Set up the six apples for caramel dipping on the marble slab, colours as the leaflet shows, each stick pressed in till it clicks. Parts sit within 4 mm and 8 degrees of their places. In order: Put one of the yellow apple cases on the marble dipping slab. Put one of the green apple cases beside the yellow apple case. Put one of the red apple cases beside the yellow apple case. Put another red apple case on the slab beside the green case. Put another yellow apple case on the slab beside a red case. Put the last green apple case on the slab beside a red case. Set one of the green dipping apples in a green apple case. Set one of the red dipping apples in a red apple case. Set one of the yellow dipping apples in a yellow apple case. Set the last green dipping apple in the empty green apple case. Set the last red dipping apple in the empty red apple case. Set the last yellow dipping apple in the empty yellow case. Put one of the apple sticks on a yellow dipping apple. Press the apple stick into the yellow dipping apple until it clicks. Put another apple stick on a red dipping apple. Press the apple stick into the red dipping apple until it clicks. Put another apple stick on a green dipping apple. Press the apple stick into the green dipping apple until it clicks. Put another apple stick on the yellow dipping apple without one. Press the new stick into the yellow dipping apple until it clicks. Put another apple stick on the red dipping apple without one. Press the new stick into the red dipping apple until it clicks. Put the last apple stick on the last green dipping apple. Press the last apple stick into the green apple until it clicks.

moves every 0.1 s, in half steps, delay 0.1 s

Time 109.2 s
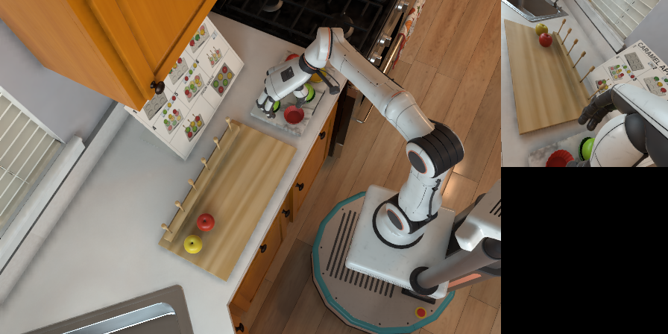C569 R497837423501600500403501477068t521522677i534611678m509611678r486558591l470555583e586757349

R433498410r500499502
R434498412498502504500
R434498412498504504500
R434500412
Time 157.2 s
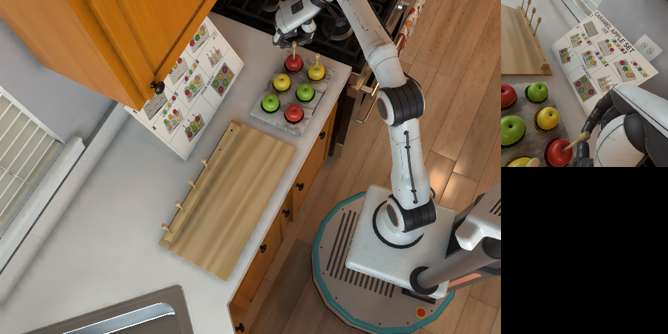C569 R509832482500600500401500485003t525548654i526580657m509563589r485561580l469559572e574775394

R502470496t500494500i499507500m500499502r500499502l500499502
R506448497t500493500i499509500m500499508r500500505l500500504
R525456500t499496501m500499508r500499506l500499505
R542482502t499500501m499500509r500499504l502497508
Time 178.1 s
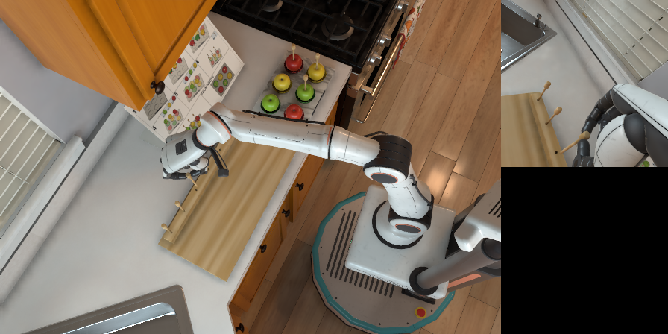C569 R429824371500600500401500485000t524551654i526579656m510562591r486558581l469559573e562762351

R565490582
R569500587r499502499
R569500587
R569500587
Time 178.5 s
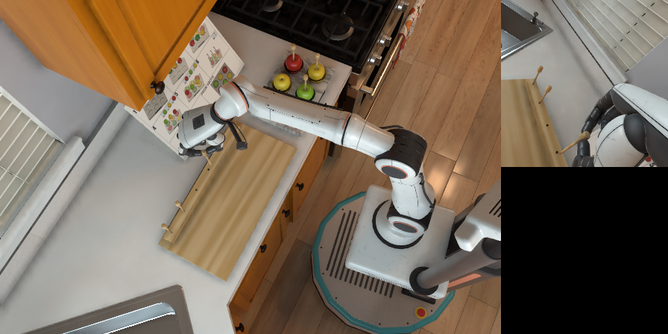C569 R443821389499600500401499485000t524551654i526579656m510564589r486561579l469559572e569760354

R568500584
R569500587
R569500587
R567500586
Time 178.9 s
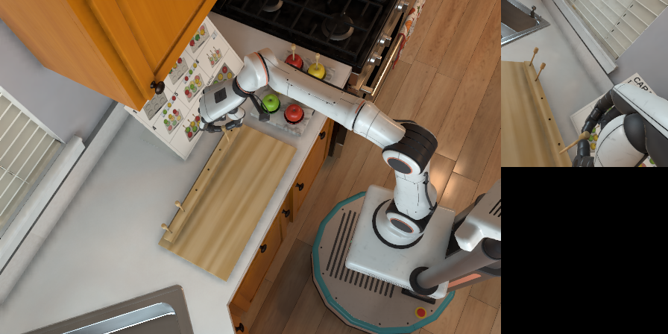C569 R455821406499600500401499485000t524551654i526579656m510564589r485561579l469559572e572760356

R567500586501500498500
R569500587
R567500586
R567500586
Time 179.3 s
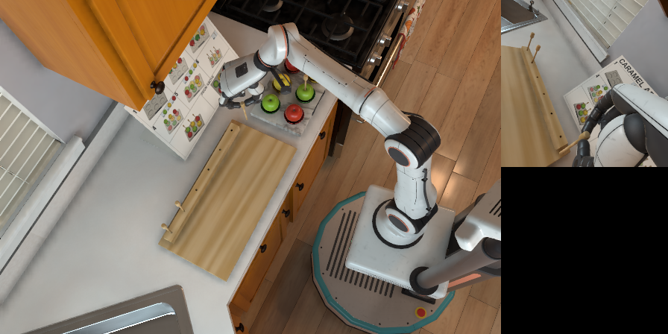C569 R469821425499600500401499485000t524551654i526579656m510564589r485561579l469559572e574760360

R567502586
R569500587
R567500586
R566500585
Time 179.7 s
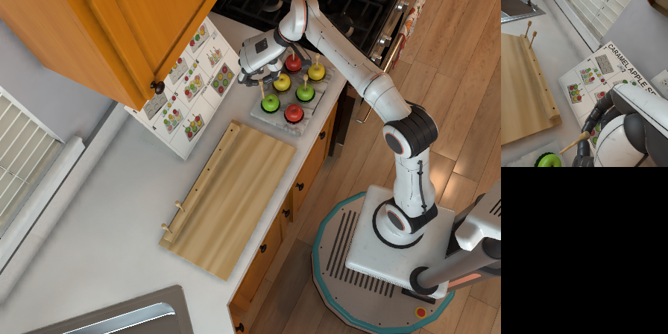C569 R486821446499600500401499485000t524551654i526579656m510564589r485561579l469559572e574763371

R562502579
R546500559
R529500536
R515500515
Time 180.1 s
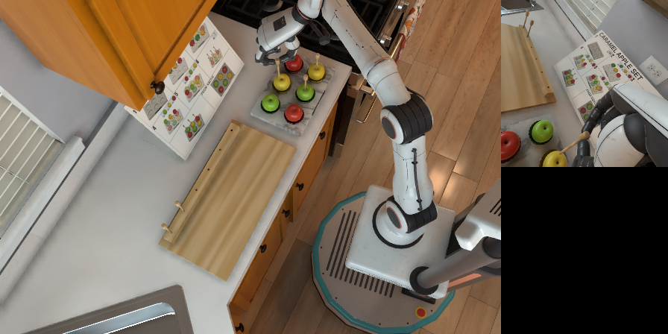C569 R497821462499600499401499485000t524551654i526579656m510564589r485561579l469559572e574766379

hold
hold
hold
hold
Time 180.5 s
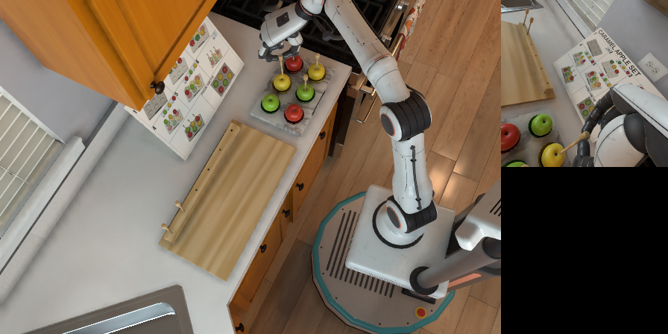C569 R498822463500600500401500485000t524551654i526579656m510564589r485561579l469559572e574767380

hold
R499498497
hold
R499498497
hold
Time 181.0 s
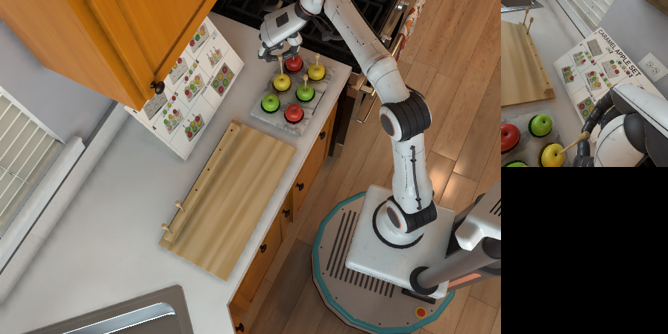C569 R498822463500600500401500485000t524551654i526579656m510564589r485561579l469559572e574767380

hold
R499514497
R497528496
R497532496
R501526498
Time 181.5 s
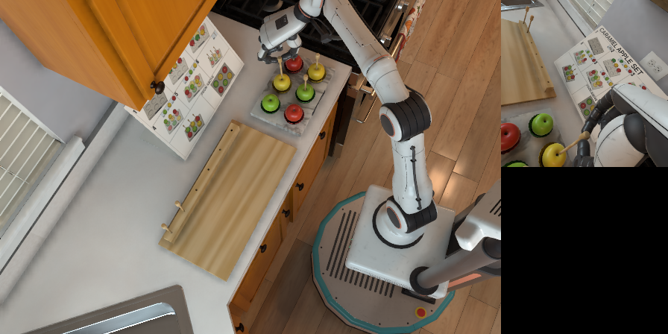C569 R497826463500600500401500485000t524551654i526579656m510564589r485561579l469559572e573767379

R503520499
R507516499
R507512499
R509510500
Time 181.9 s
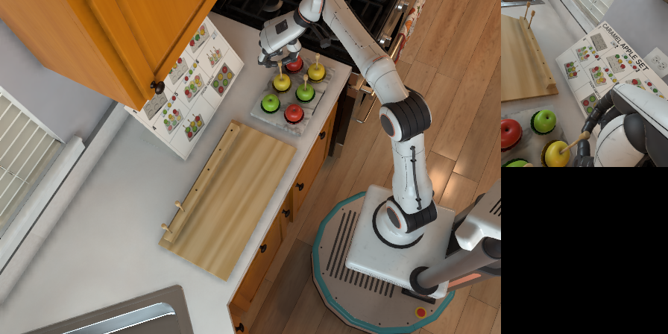C569 R498830463500600500401500485000t524551654i526579656m510564589r485561579l469559572e574766379

R507510499
hold
hold
hold
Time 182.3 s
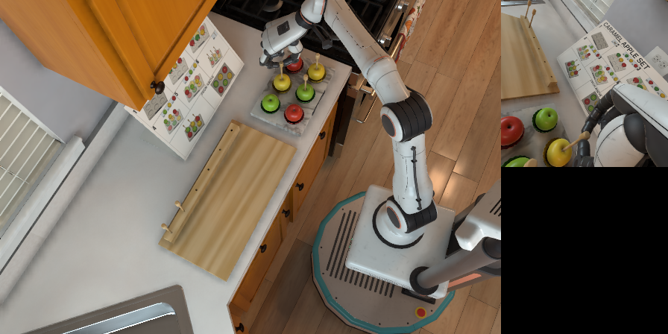C569 R498831463500600500401500485000t524551654i526579656m510564589r485561579l469559572e574766379

R501502498t502506498i501494497
R501504498t500500499i500499500
Rt500499500i500501500
Rt500499500i500502500
Rt500498500i500502500
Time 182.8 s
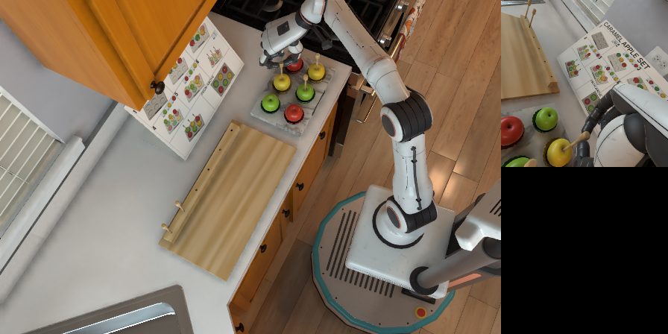C569 R498832463500600500401500485002t524549654i526581656m510564589r485561579l469559572e574766379

R501494498t500497500i500502500
R501470498t500492500i499509500m500499506r500498505l501498505
R505450498t500495500m500498510l500498504
R526458498i499506500m499498510r500498509l501497508
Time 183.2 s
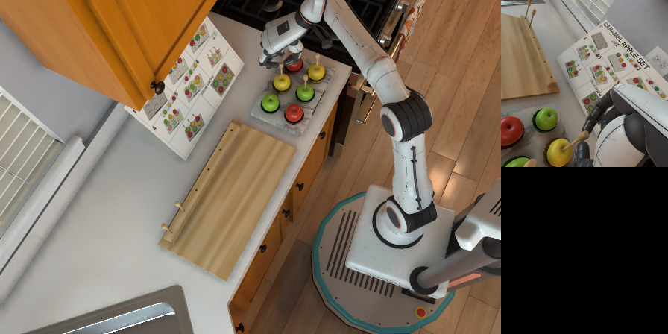C569 R498828463500600500401500485010t524544654i526587656m510563593r485559582l469558574e574766379

R543482500m499500508r500498507l501499504
R534504500m500500506r500500505
R514516499m500500503r500500503l500500502
R501522498m500500502r500500503
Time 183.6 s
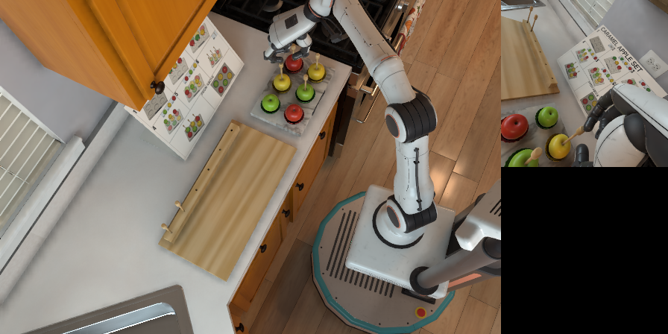C569 R505826463500600500401500485012t524542654i525591656m509561604r486558590l469556580e577765378

R501526498l500500502
R501532498r500499502l501500502
R503534499i498504504m500501501l501500502
R501526498i498504505l501500502
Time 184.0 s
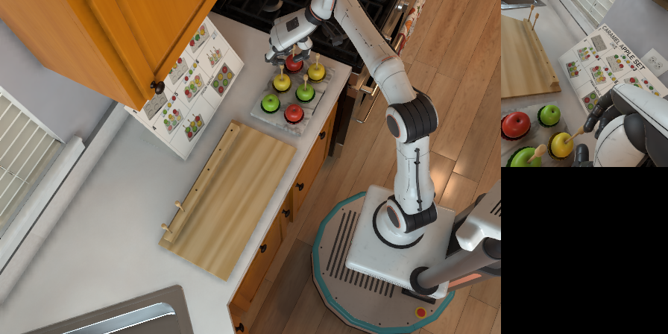C569 R505829463499600500401499485011t524543654i526588654m509561605r486557593l469556583e577765378

Ri498504505
Ri498505505
Ri498506505
R500512500i498507506
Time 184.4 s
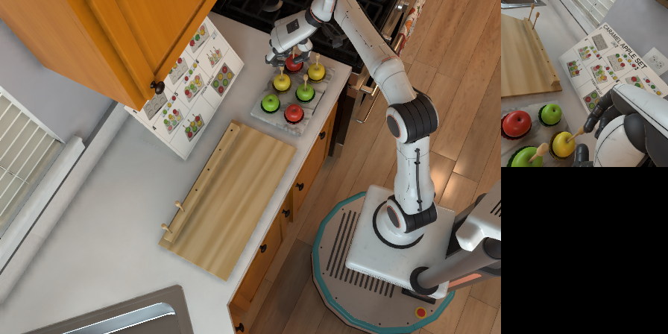C569 R505830463499600500401499485011t524543654i525588654m509562605r486557594l470556584e577765377

R500498500
R495486493i498507506
R473480465
R448478436i499502501
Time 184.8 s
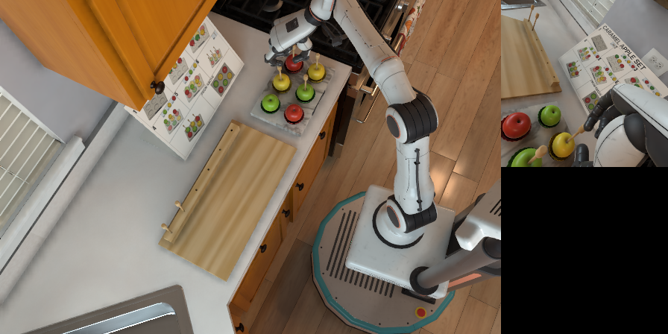C569 R503827460500600499401500485015t524543654i523595661m509562605r486557594l470556584e577764375

R435482418i501497497
R432492411i501496496
R432498411i501496497
R432498411
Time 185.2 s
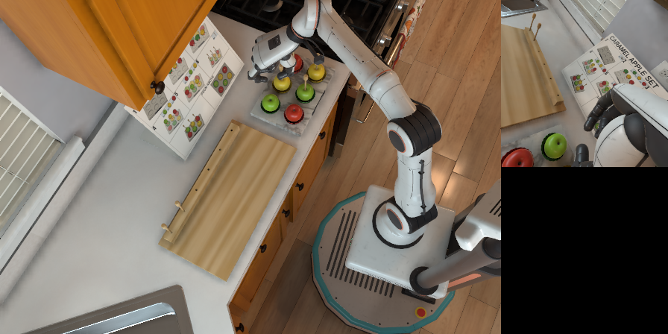C569 R488825442501600500401501485013t524542654i524592657m509562605r486557594l470556584e576761365

R432496411i500499499
R432496411i500499499
R432498411
R431498413
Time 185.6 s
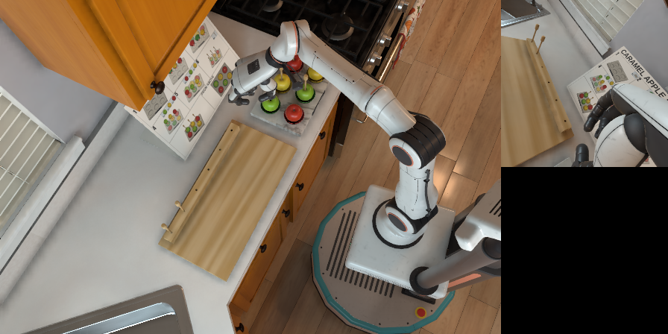C569 R475825425501600500401501485012t524543654i525591657m509562605r486557594l470556584e576759359

R431498413
R432498411
R432498411
R431496413
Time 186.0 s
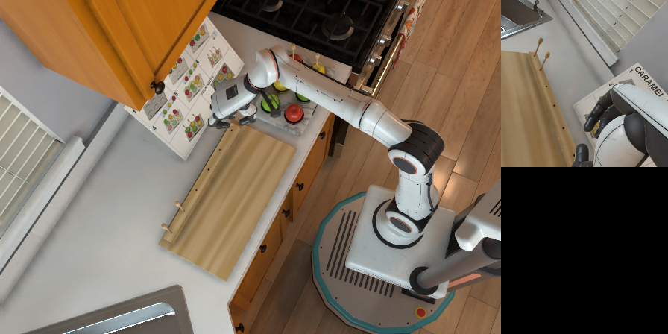C569 R458825403501600501401501485012t524543654i525591657m509562605r486557594l470556584e575759354

R431496413
R433498414
R433498414
R431498413
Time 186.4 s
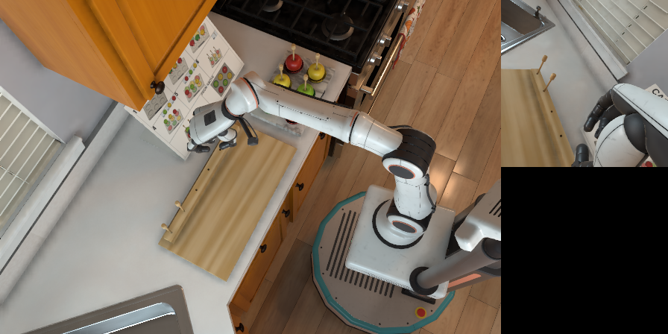C569 R443825384501600501401501485012t524543654i525591657m509562605r486557594l470556584e569760352

R431498413
R431498413
R431496413
R432500416
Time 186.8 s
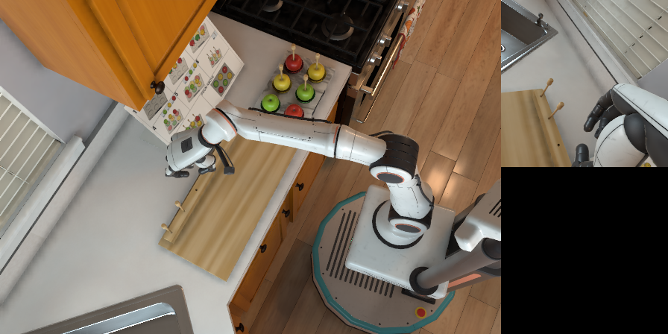C569 R428825365501600501401501485012t524543654i525591657m509562605r486557594l470556584e560762350

R436512420
R446524432
R469532461
R490532488
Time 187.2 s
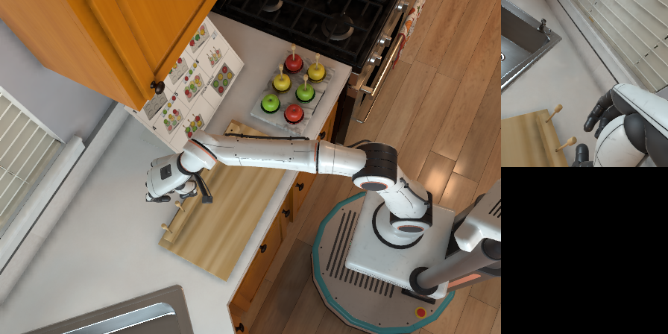C569 R416830350501600501401501485012t524543654i525591657m509562605r486557594l470556584e551766347

R501520503
hold
hold
hold
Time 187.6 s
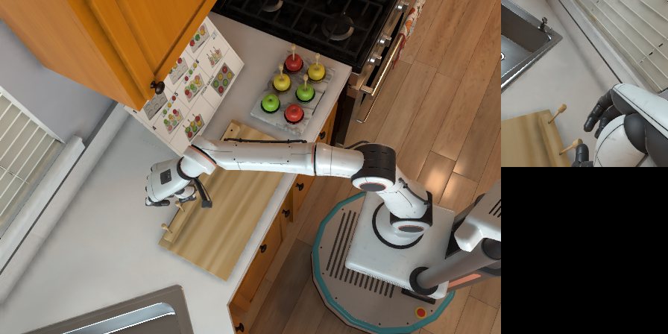C569 R416832350500600500401500485012t524543654i525591657m509562605r486557594l470556584e552766347

hold
hold
R504498502
R504498505
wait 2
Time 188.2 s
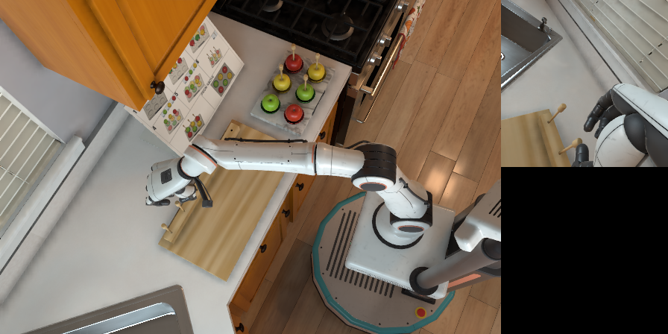C569 R416833351500600500401500485012t524543654i525591657m509562605r486557594l470556584e552766347

hold
R502516501
R502532501
R503536499
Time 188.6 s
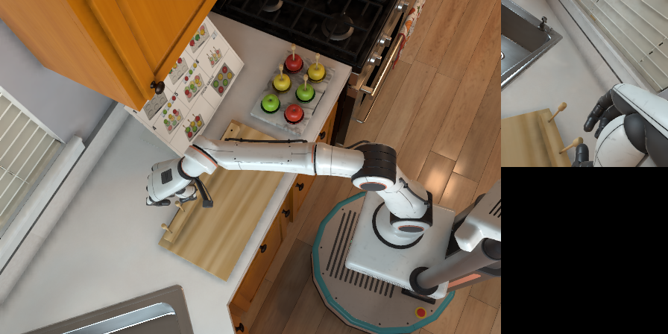C569 R416835351500600500401500485012t524543654i525591657m509562605r486557594l470556584e552766347

R504522500
R504510500
hold
hold
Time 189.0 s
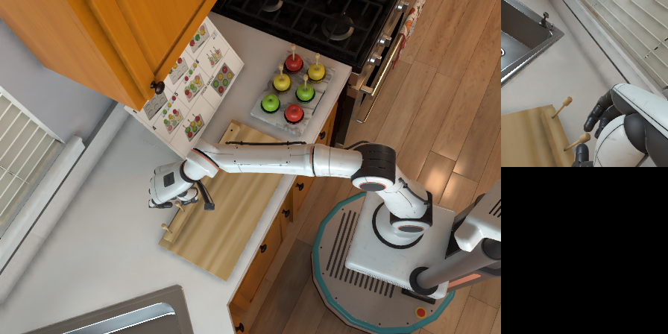C569 R416840350500600500401500485012t524543654i525591657m509562605r486557594l470556584e551766347

hold
R502498501t500504501i500495500
R502500501
Rt500504500i501495500
Rt500503500i501495500
Ri501495500
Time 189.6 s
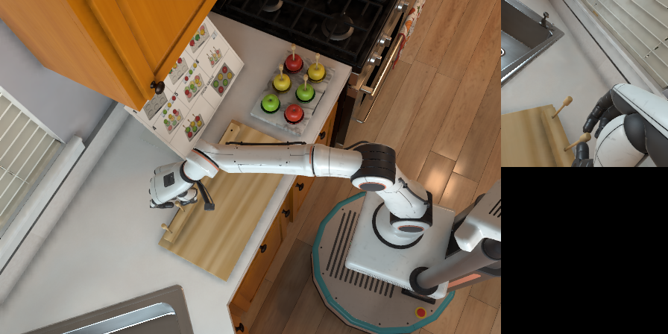C569 R416840350500600500401500485006t524546655i525586657m509562605r486557594l470556584e551766347

Rt500503500i500495500
Rt500503500i500495500
R502498501t500499500i500499500
Rt501503498i501496497m500500498r500501499l500500499
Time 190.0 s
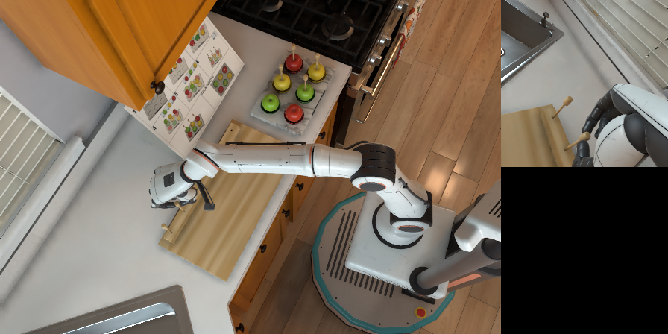C569 R416840350500600500401500485001t524549655i526581658m509562605r486557594l470556584e551766347

Rt501508496i501492495m500499495r500500496l500500496
R507494499t501512494i502489494r500500496l501501496
R510488498m500500495r500500496l501501496
R507478499t502511495i502490495m500500495r500500496l501501497
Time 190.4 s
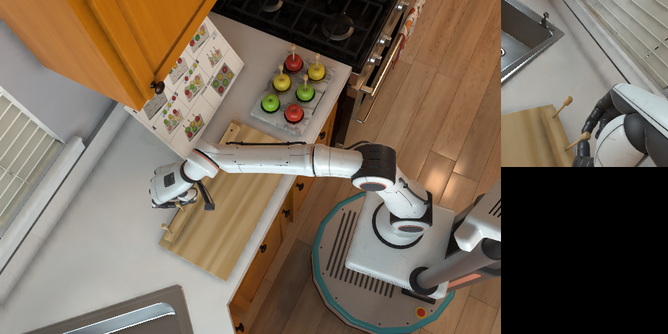C569 R417840350500600500401500485000t524550654i526579656m509561601r486557590l470557580e552766347

R503470499t502511496r500501496l501501497
R503460499m500500496r500501496l500501497
R504454500m500500496r500501496l500501497
R504452502
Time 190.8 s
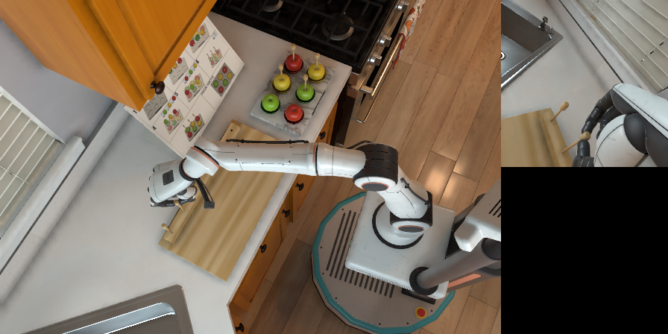C569 R417831350499600500401499485000t524550654i526579656m509562594r486558584l470558576e553765347

R506458506m500501496r500501496l500501497
R528458524
R552456546
R572470564m500502498r499502499l500500499
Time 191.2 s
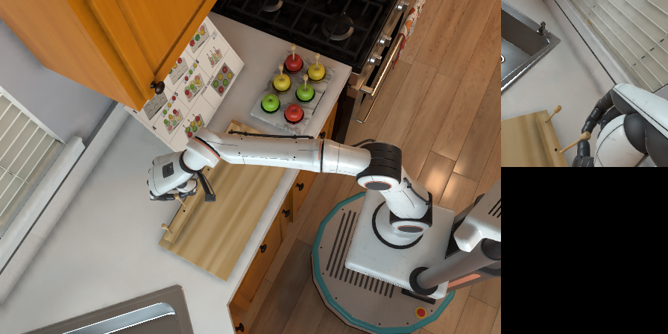C569 R422822355499600501401499485000t524551654i526579656m509563590r486559581l469559573e558763348

R582490571
R586500573
R586500573r500502499
R585500575
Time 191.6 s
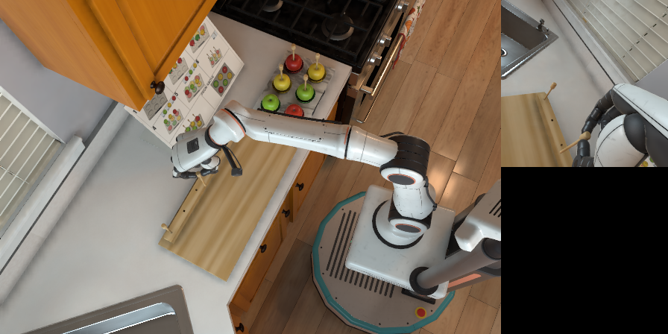C569 R440821371498600500401498485000t524551654i526579656m509564589r486561580l469559572e572759349

R585500575
R585500575
R586500576
R585500575
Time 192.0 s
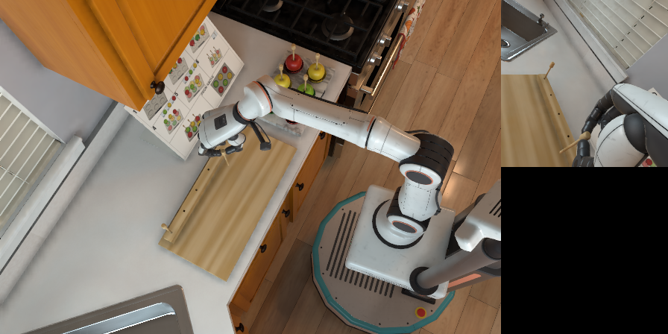C569 R455821386498600500401498485000t524551654i526579656m509564589r486561579l469559572e580757348

R583500574
R585500575
R585500575
R583500574
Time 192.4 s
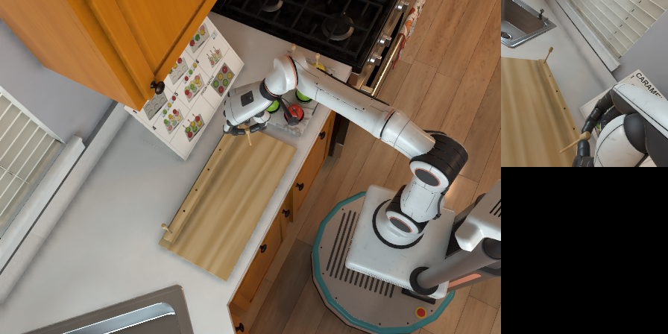C569 R476821404498600500401498485000t524551654i526579656m509564589r486561579l469559572e587757346

R583500574
R585502575
R583502574
R581502573
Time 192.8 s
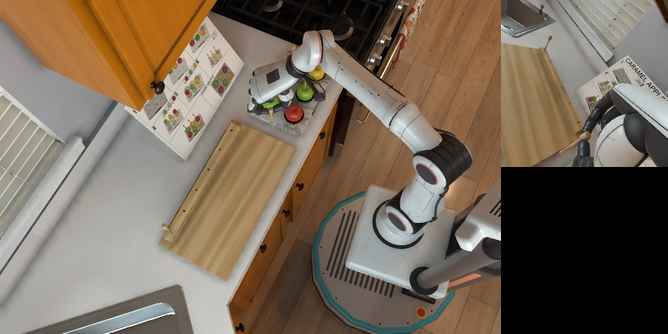C569 R494821421498600500401498485000t524551654i526579656m509564589r486561579l469559572e588757347

R575500567
R558500554
R538502534
R518502517
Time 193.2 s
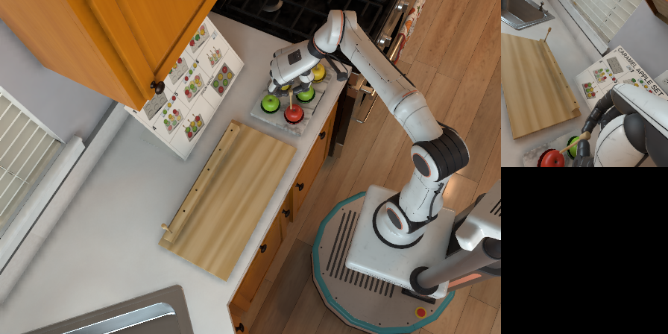C569 R506821432499600500401499485000t524551654i526579656m509564589r486561579l469559572e587757351

hold
hold
hold
hold
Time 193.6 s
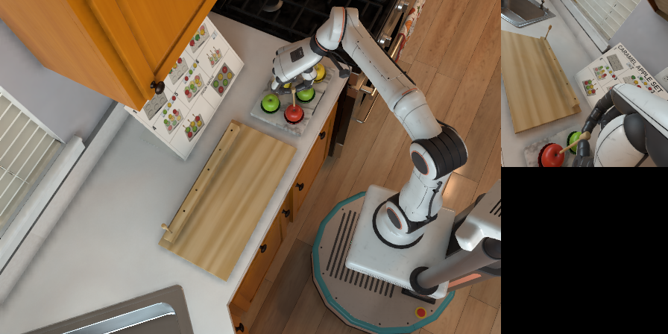C569 R507821433500600500401500485000t524551654i526579656m509564589r486561579l469559572e587757351

hold
hold
R499500497
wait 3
R501514498
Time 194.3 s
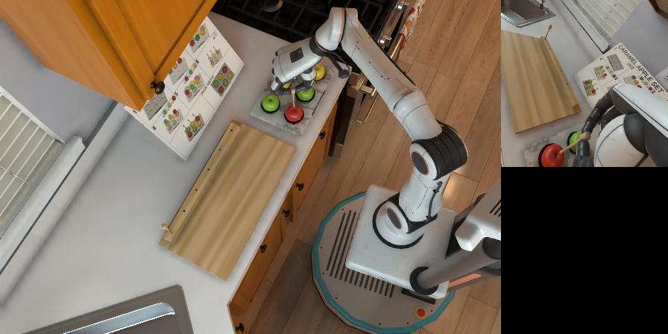C569 R507822433500600500401500485000t524551654i526579656m509564589r486561579l469559572e587757351

R501530498
R500534500
R502526501
R503522499
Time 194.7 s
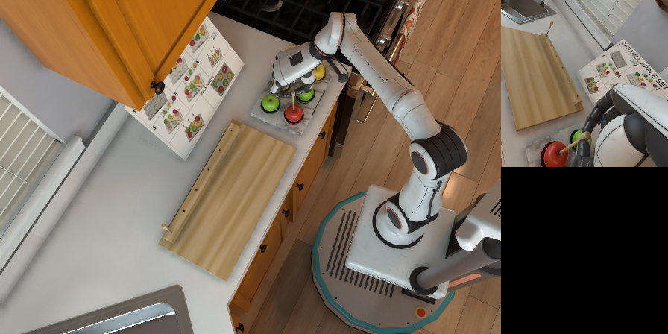C569 R507828433500600500401500485000t524551654i526579656m509564589r486561579l469559572e586757351

R505516498
R505514498
R505512498
hold
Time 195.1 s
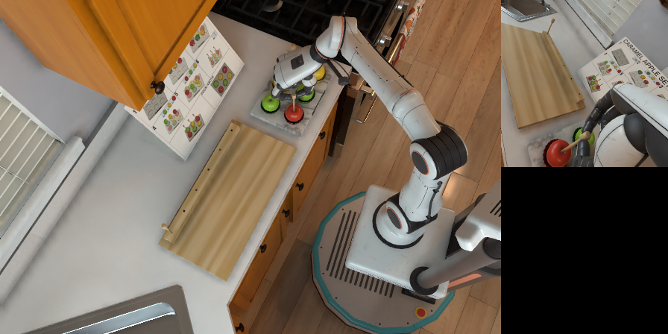C569 R507831433500600500401500485000t524551654i526579655m509564589r486561579l469559572e587757351

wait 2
R502502501t501506498i501495498
R502504501t500500499i500499500
Rt500499500i500501500
Rt500498500i500501500
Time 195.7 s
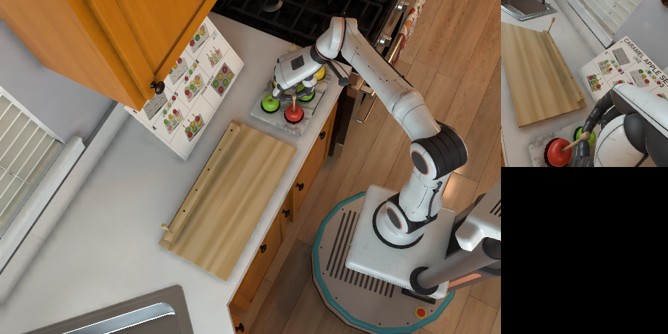C569 R508832433500600500401500485002t524549654i526580656m509564589r486561579l469559572e587757351

R501502498t500498500i500502500
R501496498t500497500i499503500
R501470498t500493500i498509500m500498506r500497504l501498504
R504448500t500496500i499508500m500497510r500498504
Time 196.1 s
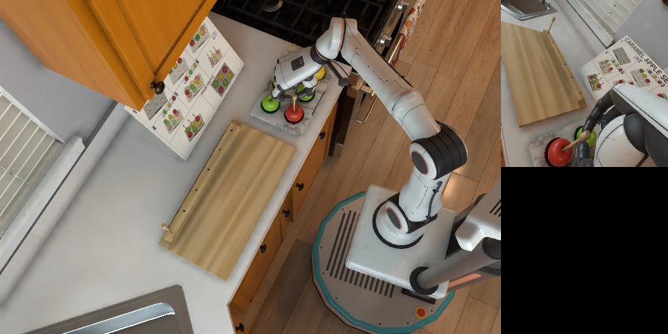C569 R508832433500600500401500485005t524547654i526582656m509564589r486561579l469559572e587757351

R524458502t500498501m500497511r500497509l501497508
R542482502m500500509r500499506
R533506502m499501506
R513518500m500500503r500500503l501500502
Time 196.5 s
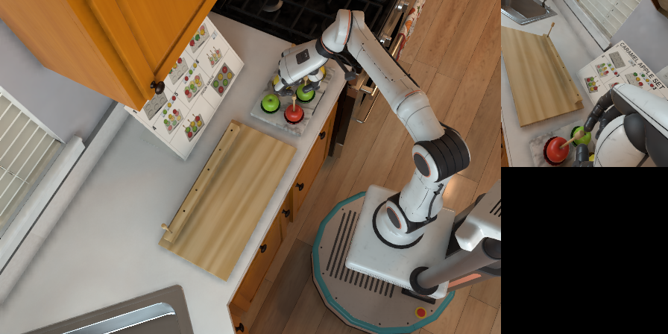C569 R513824433500600500401500485012t524543655i525590656m509561602r486558589l469556581e588757349

R500524500m500500502r500500503l501500503
R497526501i499501502r500500503
R497530501r500500503l500500502
R500534500i498504505r500499502
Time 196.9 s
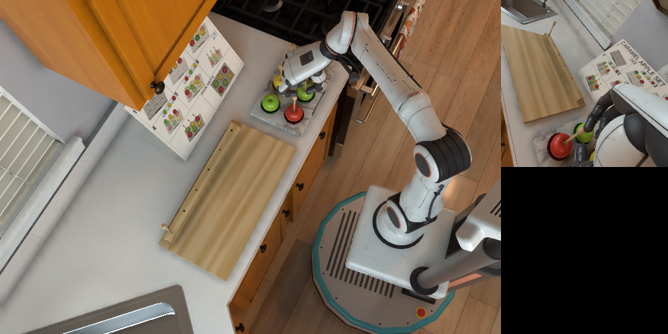C569 R513828433499600500401499485010t524543655i525588654m509561605r486558592l470555584e588757349

R500526500i499504504l500500501
Ri498505505
Ri498506505
Ri498507506
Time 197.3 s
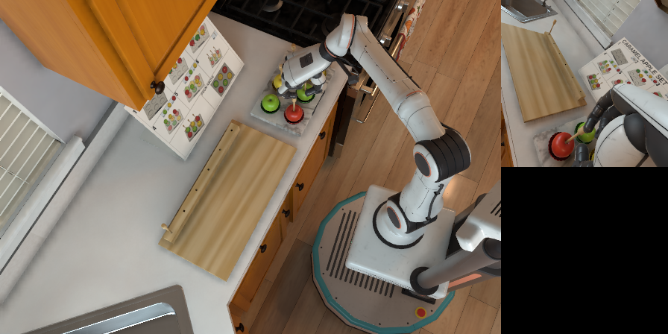C569 R513830433499600500401499485010t524543655i525587654m509562605r486557594l470555585e588757349

R502514501i498508506
R500502500
R494488494i498508506
R471480473
R447478451
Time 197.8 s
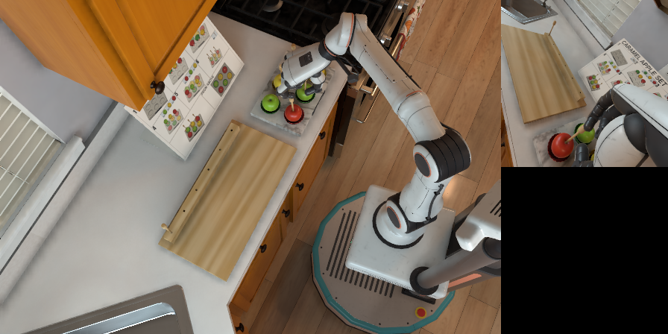C569 R511827431500600499401500485014t524543655i523595660m509562605r486557594l470555585e588757348

R431482434i501497498
R425492428i501495496
R423498427
R423500427
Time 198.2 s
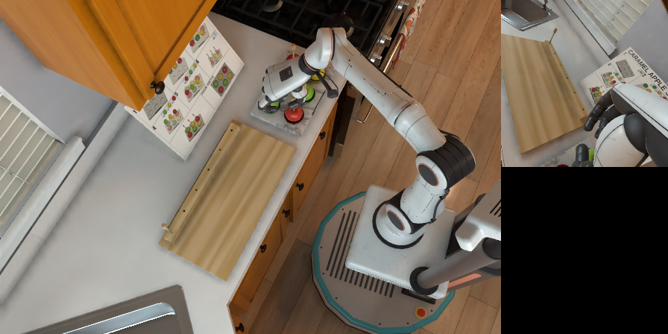C569 R495825416501600500401501485012t524543655i524592657m509562605r486557594l470555585e590757344

R422498426
R423498427
R423498427
R422500426
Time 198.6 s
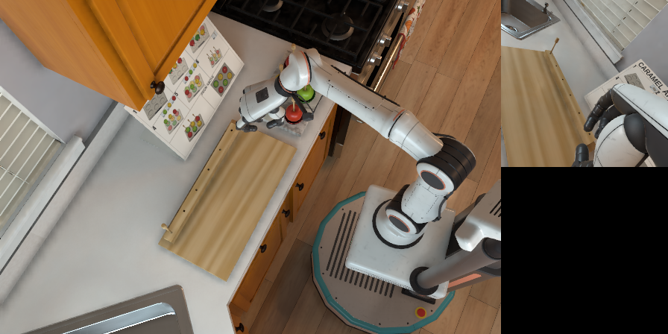C569 R480825402502600500401502485012t524543655i524591657m509562605r486557594l470555585e590757344

R422498429
R422498429
R423498427
R423498427
